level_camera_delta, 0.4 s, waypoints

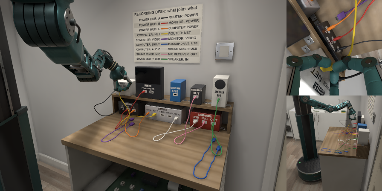R -133 261 1091, 14 95 27, -99 15 -3, 9, tips 0 -15 138, 5 3 131, -15 9 139. Base. Camera 430, -1 26 97, 100 2 0

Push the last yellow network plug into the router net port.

R507499510501500500491t500508494i500500500m512493491 B500500500
